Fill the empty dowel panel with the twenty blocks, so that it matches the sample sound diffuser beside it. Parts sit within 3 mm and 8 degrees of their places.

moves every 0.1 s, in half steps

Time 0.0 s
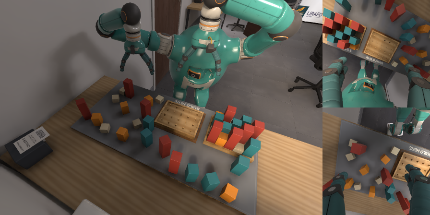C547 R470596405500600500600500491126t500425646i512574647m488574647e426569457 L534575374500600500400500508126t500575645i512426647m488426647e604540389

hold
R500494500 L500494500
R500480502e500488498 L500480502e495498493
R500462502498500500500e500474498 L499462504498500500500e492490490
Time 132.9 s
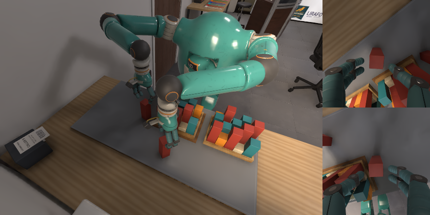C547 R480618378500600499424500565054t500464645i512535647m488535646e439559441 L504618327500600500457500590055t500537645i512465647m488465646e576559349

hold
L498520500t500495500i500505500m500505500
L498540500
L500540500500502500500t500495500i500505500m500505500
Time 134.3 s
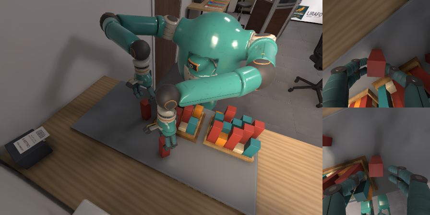C547 R480617378500600499424500565054t500464645i512535647m488535646e439559441 L504625327500600500458500591033t500525645i512475646m488475646e575563349

L500462500
L503434503500498500500
L510412508500494500500
L521404523500490500500
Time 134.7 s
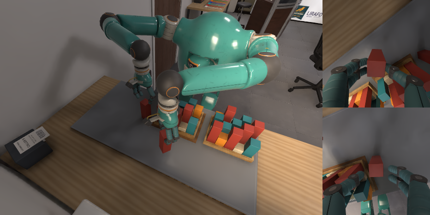C547 R480617378500600499424500565054t500464645i512535647m488535646e439559441 L505612327500600500456500590033t500525645i512475646m488475646e577556349

Re500498500 L532410538500486500500e540440497
L543422547500480500500e555444494
L551432557500474500500e561450493
L557442564500472498500e564454496
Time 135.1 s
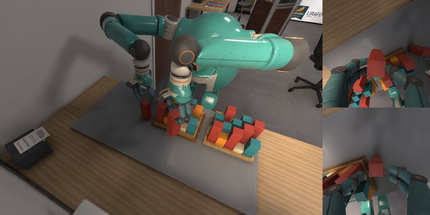C547 R480617378500600499424500565054t500464645i512535647m488535646e439558441 L513595337499600499443500582033t500525645i512475646m488475646e588544348

L561454567500472498500e564460498
L564464570502470498500e564464500
L566470572502468500500
L565478574500468500500
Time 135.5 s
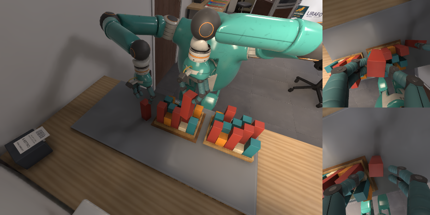C547 R480617378500600499424500565054t500464645i512535647m488535646e439558441 L527586353500600499426500568033t500525645i512475646m488475646e602536348

L565484574500468498500
L564494572502468498500
L559502567502470498500
L546510549502478498500
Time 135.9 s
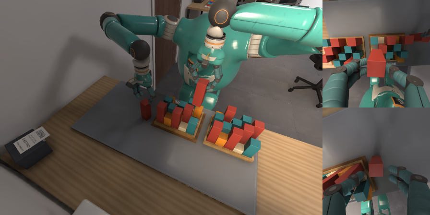C547 R480617378500600499424500565054t500464645i512535647m488535646e439558441 L541584368500600499413501549033t500525645i512475646m488475646e614531349

L528516531500486498500e521492505
L511520515
L503518505
L500512500502500500500
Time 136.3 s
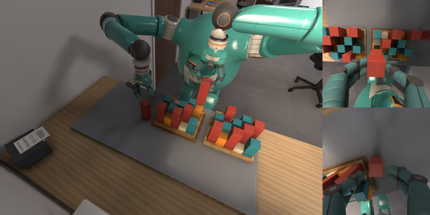C547 R480617378500600499424500565054t500464645i512535647m488535646e439558441 L545588372501600499410501543033t500525645i512475646m488475646e616531349

L498508498
hold
L500502500
hold
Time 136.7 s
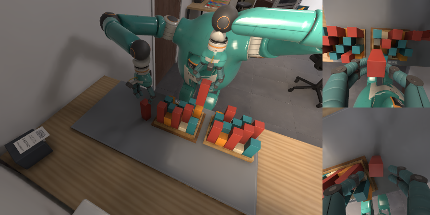C547 R480617378500600499424500565054t500464645i512535647m488535646e439558441 L545589372501600500410501543033t500525645i512475646m488475646e616532349

hold
hold
L500506500
L498512498
L498516498
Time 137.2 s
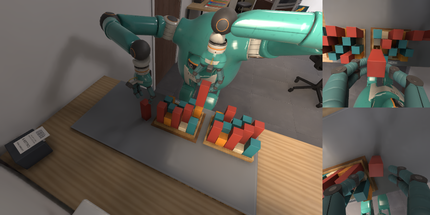C547 R480617378500600499424500565054t500464645i512535647m488535646e439558441 L545591372501600500410501543033t500525645i512475646m488475646e616532349

L500518500
L500528500
L500538500
L500544500
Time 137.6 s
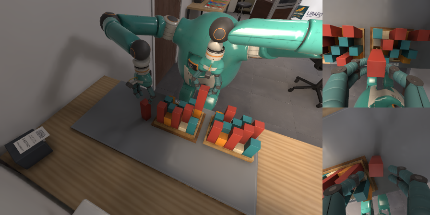C547 R480617378500600499424500565054t500464645i512535647m488535646e439558441 L545598372501600500410501543033t500525645i512475646m488475646e616535347

L500544500
L502544500e495512495
L500544500
L500544500
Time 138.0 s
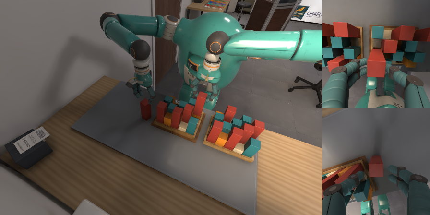C547 R480617378500600499424500565054t500464645i512535647m488535646e439558441 L545608372501600500410501543033t500525645i512475646m488475646e614538346

L500544500
L500544500
L500542500
L500532500
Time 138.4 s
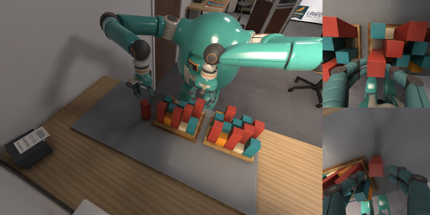C547 R480617378500600499424500565054t500464645i512535647m488535646e439558441 L545617372501600500410501543033t500525645i512475646m488475646e613543344

L500522500
L502518500
L500516500
L500512500
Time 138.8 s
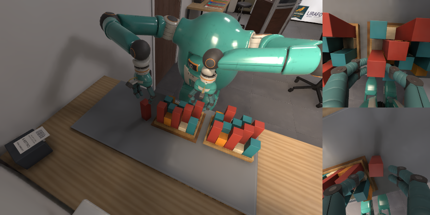C547 R480617378500600499424500565054t500464645i512535647m488535646e439558441 L545621372501600500410501543033t500525645i512475646m488476646e612546343

L500510500
hold
hold
hold
R500520500500502500500t500505500i500495500m500495500 Lt500491497i500507498m500507498
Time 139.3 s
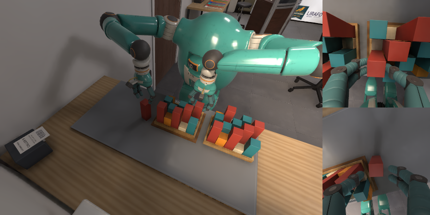C547 R480617378500600499424500565054t500464645i512535647m488535646e439558441 L545622372500600500410500543033t500525645i512475646m488476646e612546343

R500538500 L500500500500498500500t500500501i500501500m500501500
R500538500t500505500i500495500 Lt500501500i500498500m500498500
R500524498t500505500i500495500m500496500 L500498500t500502500i500497500m500497500
R500512500t500505500i500495500m500496500 L500484500t500503499i500496500m500496500
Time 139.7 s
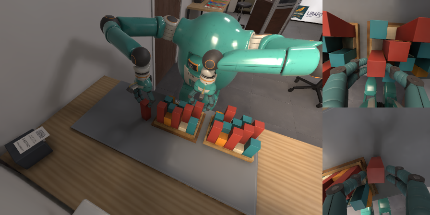C547 R480624378500600500425500566043t500470645i512529647m488530646e439562440 L545622372501600500409500542037t500528645i512473647m488473646e612546343

R500504500t500505500i500495500m500496500 L500468498t500508500i500492500m500493500e506478508
Rt500505500i500495500m500496500 L504456484t500508500i500492500m500493500
Rt500500501i500495500m500496500 L508452465m500494500
Rt500499500i500500499m500496500 L514460438
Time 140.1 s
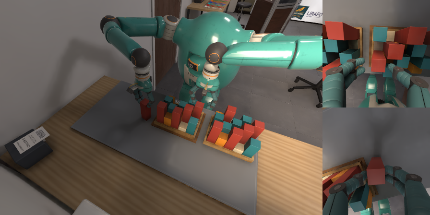C547 R480625378500600499425500566036t500473646i512525647m488526646e439562440 L546613368500600500409501542052t500535645i512466647m488466646e616542344

Rt500507498i500496499 L519472414
R500498500t500515495i500492497m500493498 L524488403
R500494500t500520493i500487496m500489496 L524498401500502500500
R500480500m500488496 L524506401e529512500
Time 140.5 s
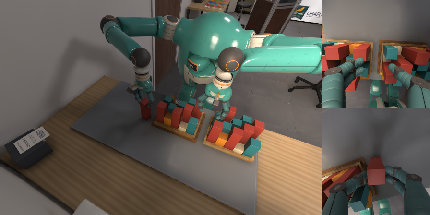C547 R480625378500600499425500566033t500475645i512525646m488525646e438562440 L551610348500600500410500543054t500536645i512465647m488465646e625545344

R502460500i500486496 L522514400
R508434508 L522522402
R518412518502496500500 L521530406
R531406534502492500500 L521542415
